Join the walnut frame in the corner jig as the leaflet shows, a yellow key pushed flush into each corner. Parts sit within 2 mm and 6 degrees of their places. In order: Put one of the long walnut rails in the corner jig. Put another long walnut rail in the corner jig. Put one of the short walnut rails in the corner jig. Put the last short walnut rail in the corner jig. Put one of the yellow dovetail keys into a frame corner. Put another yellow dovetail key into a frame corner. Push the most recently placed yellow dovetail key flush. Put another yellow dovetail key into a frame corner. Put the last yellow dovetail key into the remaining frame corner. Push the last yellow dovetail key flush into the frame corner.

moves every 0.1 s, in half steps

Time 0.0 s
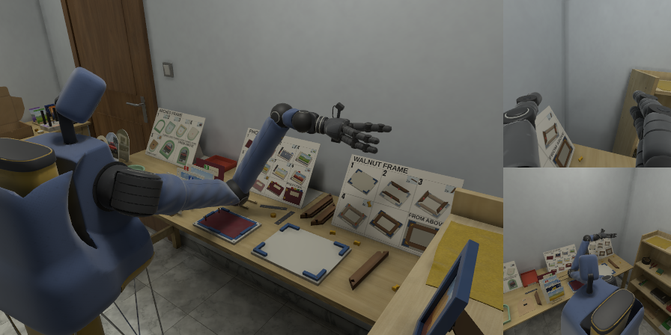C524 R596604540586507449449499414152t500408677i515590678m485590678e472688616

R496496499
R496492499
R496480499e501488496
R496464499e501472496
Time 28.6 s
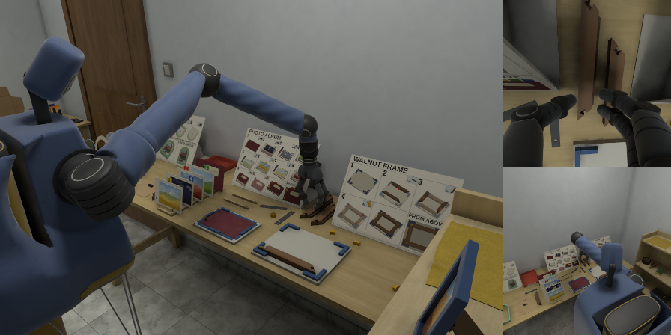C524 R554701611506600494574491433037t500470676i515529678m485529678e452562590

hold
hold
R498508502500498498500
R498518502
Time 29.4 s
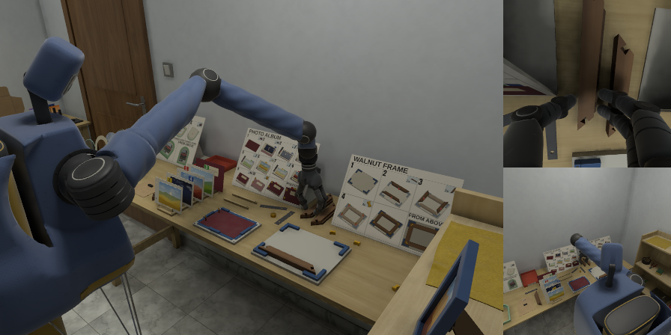C524 R554708612507600495575491434037t500470676i515529678m485529678e452567592

hold
R498498500
Rt500501500i500499500
hold
R496498499t500504500i500496500m500496500
Rt500505500i500495500m500495500
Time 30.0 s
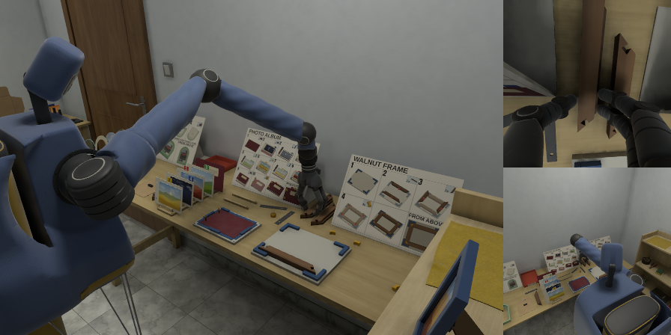C524 R554709612507600495575491434036t500470676i515528678m485529678e452568592

Rt500505500i500495500
Rt500505500i500495500m500495500
Rt500504499i500497499m500497499
Rt500513495i500490496m500490496
Rt500521491i500483494m500484494
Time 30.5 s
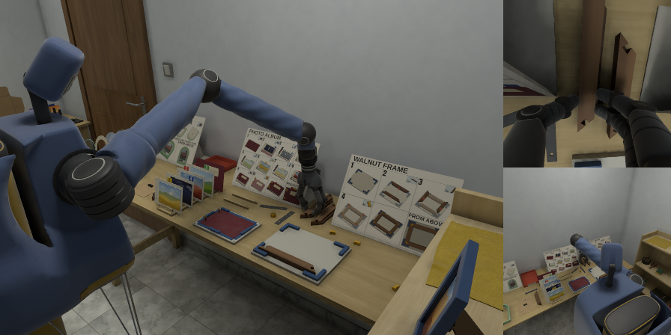C524 R554709612507600495575491434025t500476676i515524678m485524677e452568592

Rt500521491i500483494
R498496500t500521491i500482494m500483494
Rt500521491
Rt500522491
R498494500
R497482495
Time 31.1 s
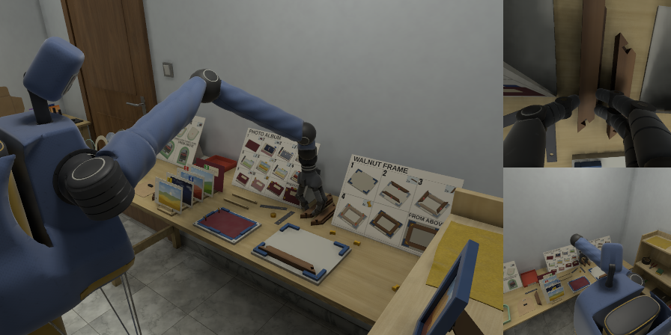C524 R554709612507600495575491434024t500477676i515523678m485523677e452568592

R494466489e506478491
R481450469502500502500e503440478
R466442444504500503500e503416468
R453448424503500505500e499414465
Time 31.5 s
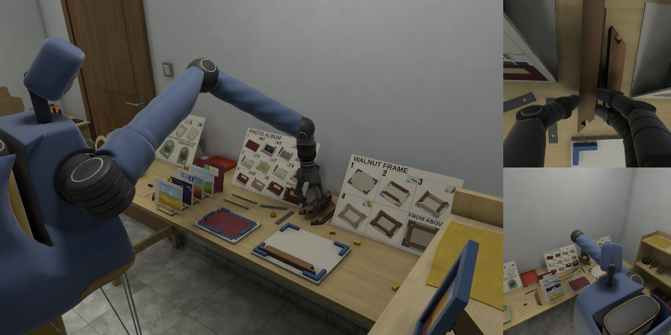C524 R551700605506600496575493434024t500477676i515523678m485523677e450555588

R443464412503502507500e497426467
R440478409503508507500e501436468
R439486411503516505500e500446472
R442490418503526505500t500521492e497460479
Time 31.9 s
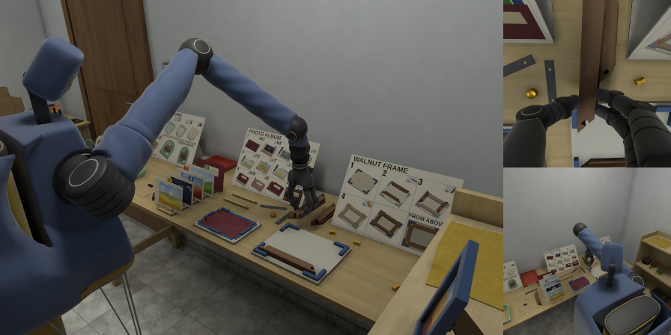C524 R540695589503600499572497431024t500477676i515523678m485523677e448539582

R451490427502534502500e506462473
R464494446498538502500e510468475
R478494462496538499500e508484487
R488498474496538499500e504500499
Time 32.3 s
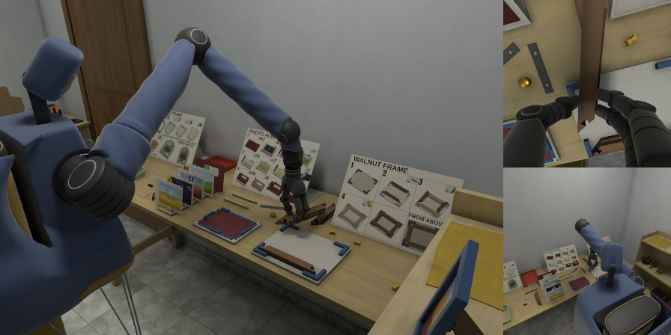C524 R531694574502600499550498413024t500477676i515523678m485523677e447532577

R491498480496538497500e502506502
R492498485494538497500e499508504
R494496485494538497500e502506502
R498498488494536497500e508508501
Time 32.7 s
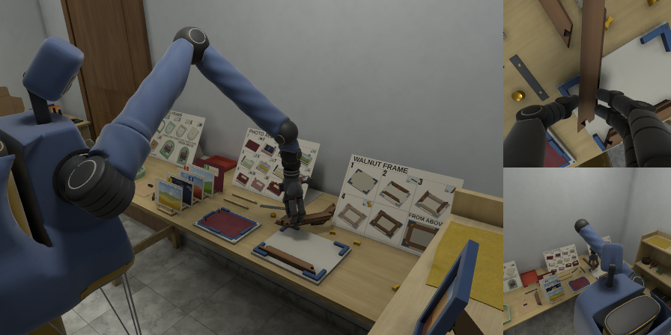C524 R530695570502600495523495403024t500477676i515523678m485523677e446531578

R502498490496536497500e510510504
R501500492496538499500e512512504
R501500494496538499500t500520492i500483494m500484495e512512502
R505500497496538497500
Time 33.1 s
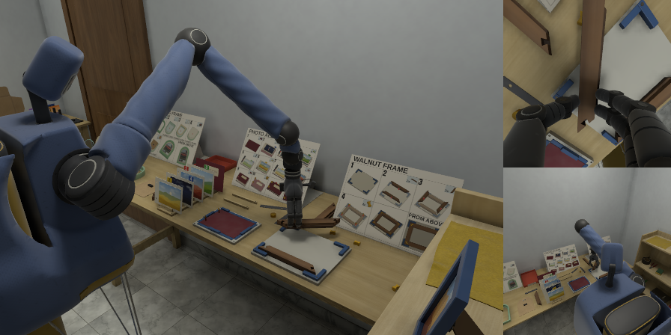C524 R530695568501600492496492400024t500477676i515523678m485523677e447532578

R506502499498538498500e518512499
R506504499498536498500
R507508497498536498500e525516498
R508510499500538498500e527518498
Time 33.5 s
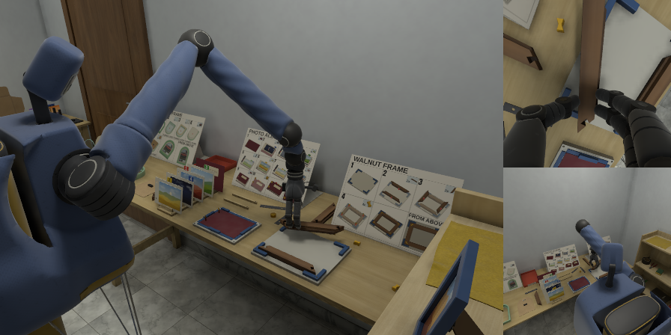C524 R532697568499600490468490406024t500477676i515523678m485523677e450534577

R510510500500538498500e529520498
R510510502500534498500e527518496
R508508503500530498500e525518498
R508506503500524498500e520516499
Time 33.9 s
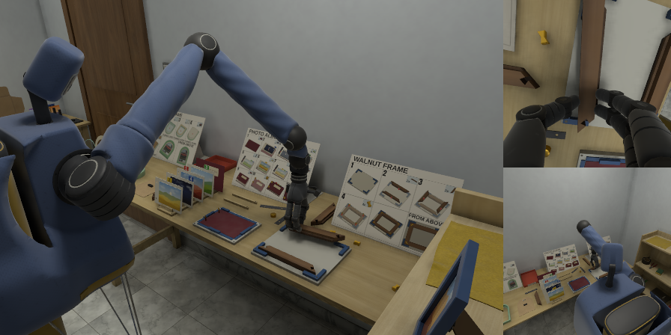C524 R535700568498600491447491416024t500477676i515523678m485523677e454536577

R506504503500518498500e520514499
R502504502500512500500
R500500502500508500500
R500498500
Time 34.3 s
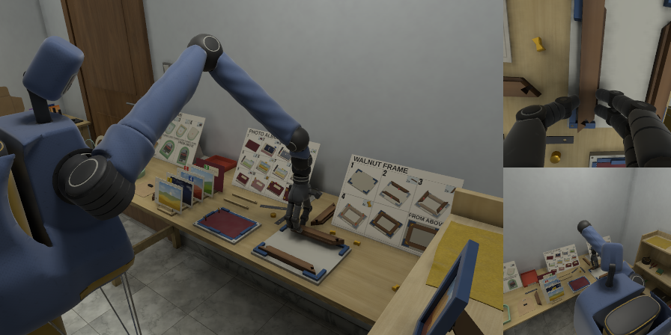C524 R536701569497600491436491423024t500477676i515523678m485523677e457537576

hold
hold
hold
R498504500496502497500
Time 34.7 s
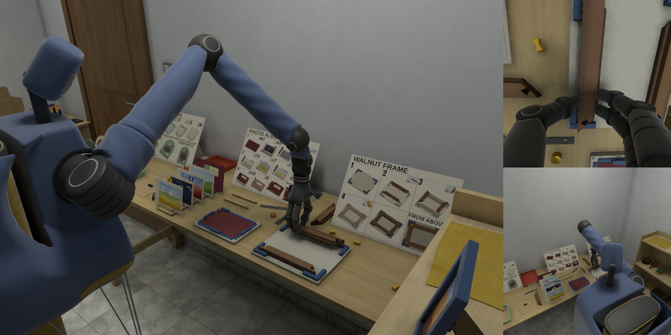C524 R537702569497600491436491424024t500477676i515523678m485523677e457537576

R498510502492502497500
R497510504494502499500
R497506504
R500504502502500502500e516516499
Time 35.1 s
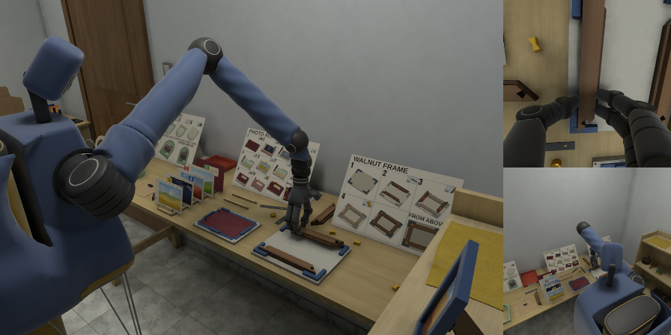C524 R536704569497599488435489425024t500477676i515523678m485523677e456540578

R500504500504500503500e523514494
R500504500504500503500e526512492
R498502498504500503500e521512495
R498502500e512518504
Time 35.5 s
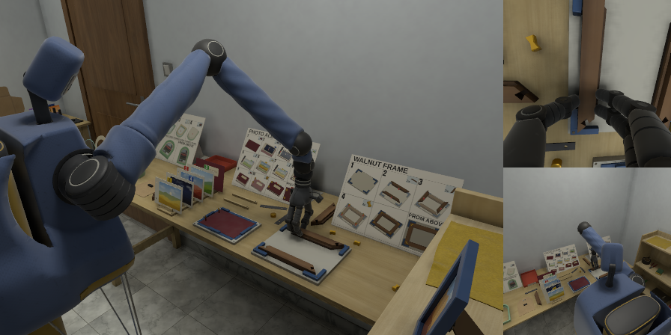C524 R537706569494599491435489425024t500477676i515523678m485523677e459541577

Re502520511
hold
hold
hold
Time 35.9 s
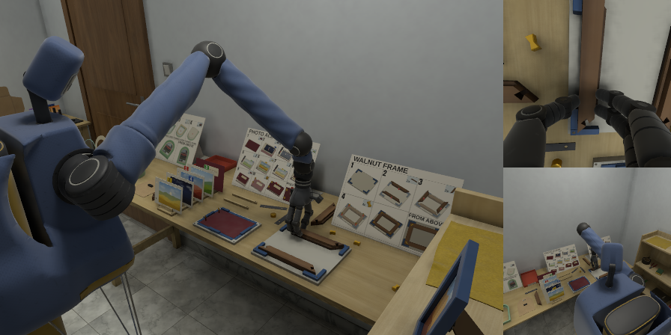C524 R537706569494599491435489424024t500477676i515523678m485523677e458543578

hold
R498498498t500515495i500487496m500488497
Rt500505499i500495499m500496499
Rt500499500i500501500m500501500
Rt500498500i500502500m500502500
Rt500497500i500503500m500503500
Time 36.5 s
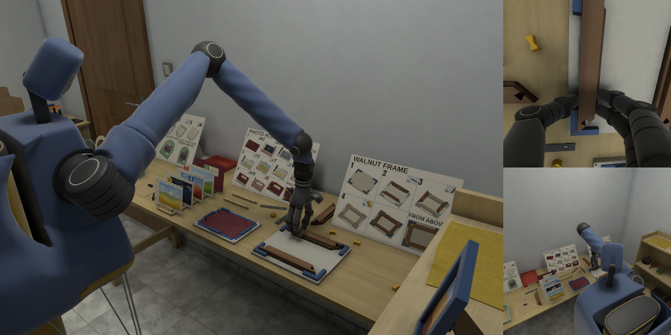C524 R537706569495599491435489425029t500474676i515525678m485525678e459543578

Rt500496500i500504500m500504500
Rt500494500i500505500m500505500
hold
hold
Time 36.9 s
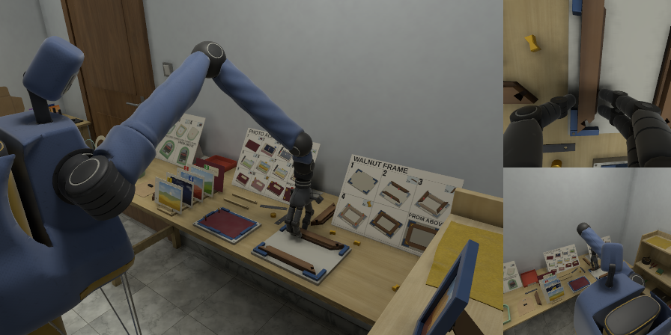C524 R537706569495599491435489425040t500468677i515530678m485531678e459543578

hold
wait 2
R498480500
R498458500500504500500t500496500i500504500m500504500
R500432500501520494500t500488500i500512500m500512500
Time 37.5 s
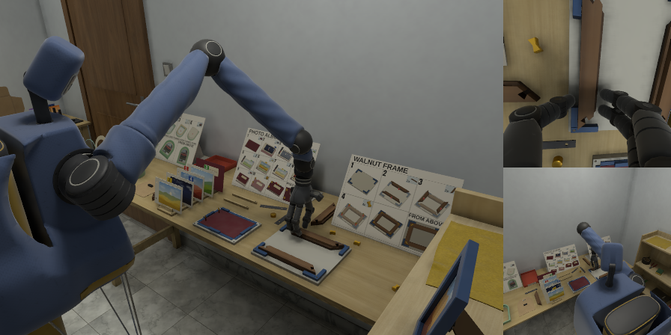C524 R537704569495599490435489425041t500467677i515531678m485531678e457540578

R503420496504538490500
R511424496511548483500t500493500
R517438493516552478500e485444467
R522452491520552475500e485450469
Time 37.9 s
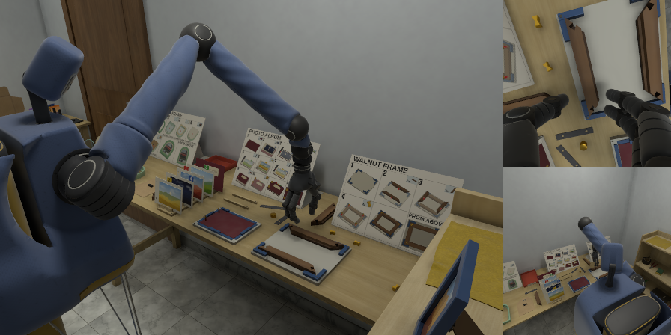C524 R540688568504600498413503450063t500456677i515542678m485542678e451527572

R524456490523550473500e486456473
R522454489526550476500e488460476
R520452491527550480500e487464478
R520450491529550482500e488468476
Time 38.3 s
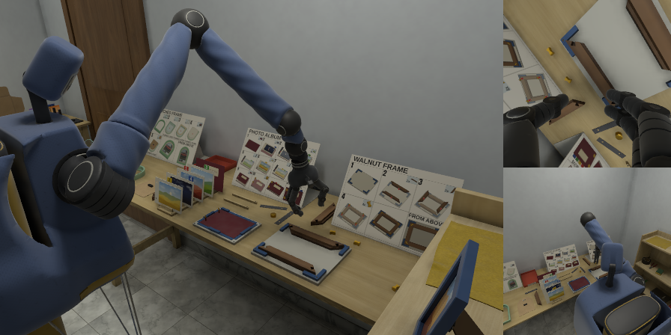C524 R546678566523597511404524489064t500456677i515542678m485542678e447517566

R520448491531550485500e488470476
R517448493532550487500
R517448493532548487500
R515452492532542489500
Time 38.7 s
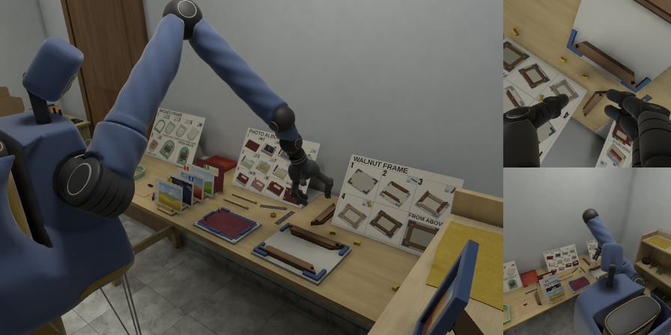C524 R551668565539590522410531531064t500456677i515542678m485542678e443509560

R513458494532536493500e503482480
R511466494525530496500
R509474495521524497500
R504480499515514496500
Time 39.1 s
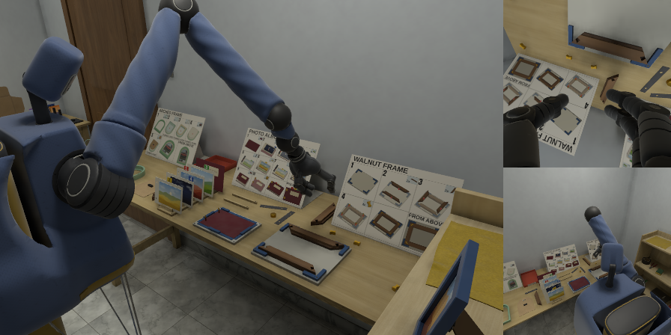C524 R554661564548583529421526556064t500456677i515542678m485542678e443505556

R502486498509508497500
R498492500504504499500
hold
R496496499
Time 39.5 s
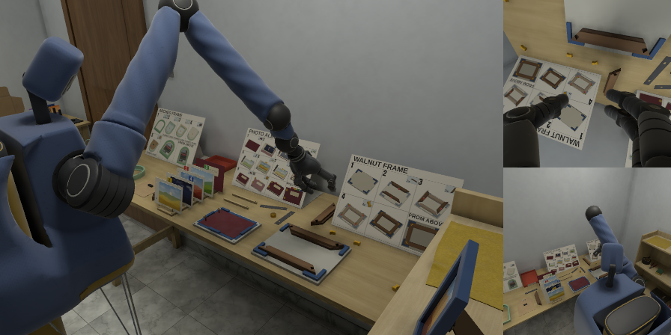C524 R555659564550581530424524560064t500456677i515542678m485542678e443504555

hold
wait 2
B499499502
B497499508
B494498518
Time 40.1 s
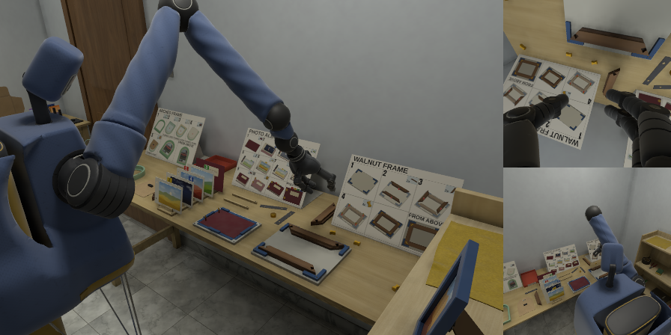C524 R554659565549581531423524560064t500456677i515542678m485542678e442504556

B491496529
B488495539
B485494547
B483493555
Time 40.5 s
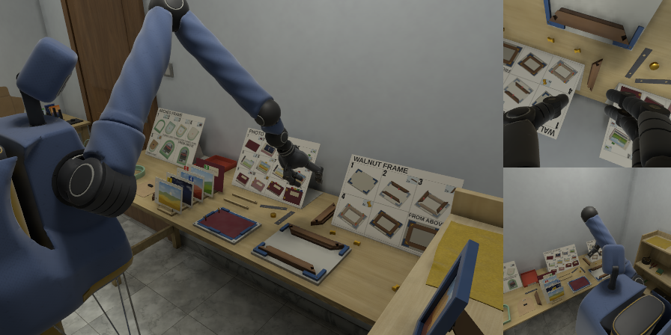C524 R543659583546581536417524551064t500456677i515542678m485542678e433504561

B481492563
B478491569
B477490574
B476489578
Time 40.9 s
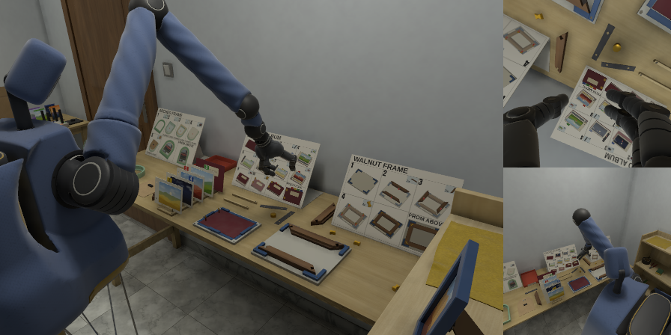C524 R518659612537581544409524533064t500456677i515542678m485542678e415504569

B475489581
B475489582
B475489581
B475489580
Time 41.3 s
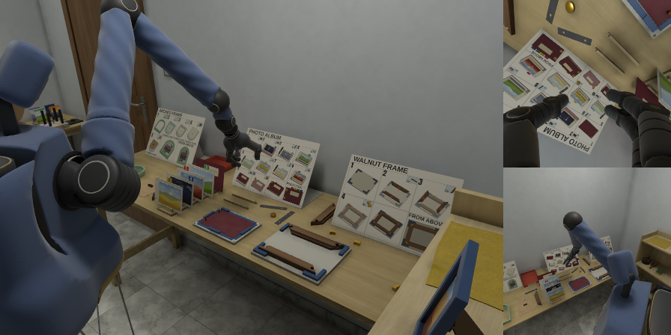C524 R487659637527581551404524513064t500456677i515542678m485542678e391504573

B476489577
B477490574
B479491569
B481491562
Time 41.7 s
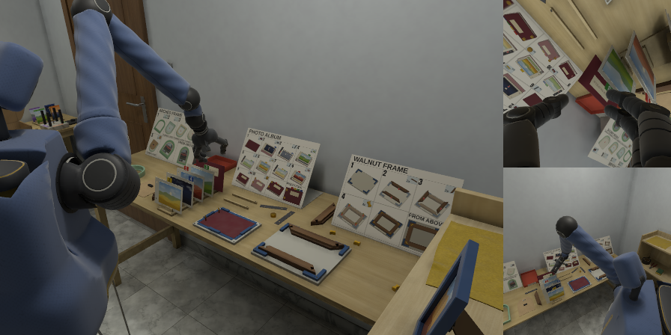C524 R448659655515581556403524491064t500456677i515542678m485542678e370504572

B483492555
B485494547
B488496538
B492497528
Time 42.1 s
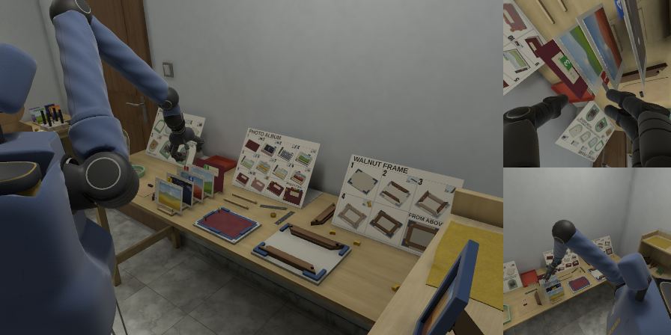C524 R417659663506581558406524475064t500456677i515542678m485542678e356504568

B495498518
B497499508
hold
hold
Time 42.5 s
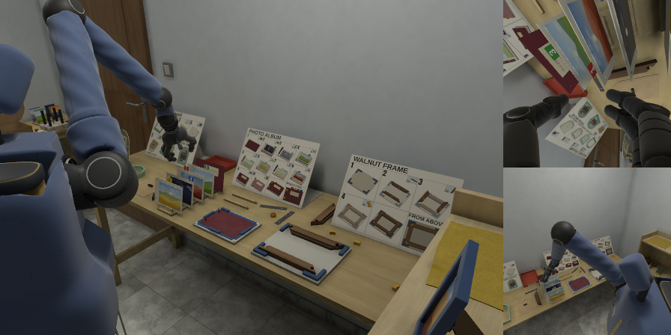C524 R410659664504581558407524472064t500456677i515542678m485542678e353504567

hold
hold
R492496501497506504500
R485496506492514511500e493508507
